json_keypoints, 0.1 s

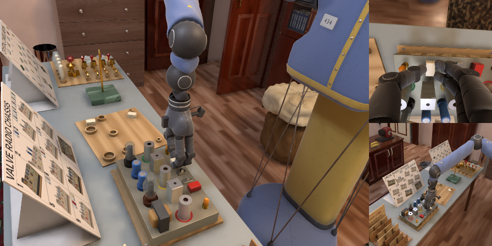R 765 33 83, -1 4 -100, 0 100 4, 15, tips 0 -20 176, 15 18 178, -15 18 178. Base. Camera 1089 616 651, -42 -72 -55, -89 46 8
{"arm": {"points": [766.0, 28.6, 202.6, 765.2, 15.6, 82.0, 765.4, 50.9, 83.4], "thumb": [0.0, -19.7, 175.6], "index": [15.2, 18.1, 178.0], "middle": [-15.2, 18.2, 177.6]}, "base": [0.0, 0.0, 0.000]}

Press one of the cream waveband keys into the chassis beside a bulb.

{"arm": {"points": [765.3, 28.8, 205.5, 764.8, 22.8, 85.2, 764.8, 44.2, 86.0], "thumb": [0.0, -11.8, 172.6], "index": [15.2, 11.0, 176.0], "middle": [-15.2, 11.7, 175.6]}}
